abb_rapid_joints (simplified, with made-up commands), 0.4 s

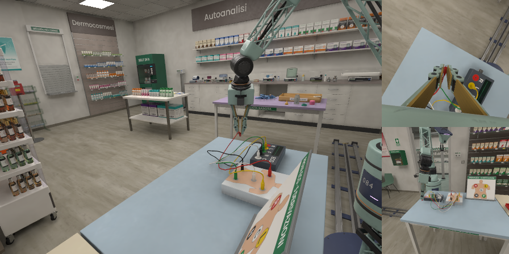R joints 14 29 116 -23 37 -74, 655 -240 118, -5 -23 -97, -98 20 0, 10. Torso joints 89. Camera 849 729 451, 7 -95 -30, -100 -5 -6
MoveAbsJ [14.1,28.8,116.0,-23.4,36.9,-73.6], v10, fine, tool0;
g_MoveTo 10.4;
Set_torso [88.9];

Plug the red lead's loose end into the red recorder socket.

MoveAbsJ [25.7,23.8,121.6,7.0,35.0,-105.6], v400, fine, tool0;
g_MoveTo 0.3;
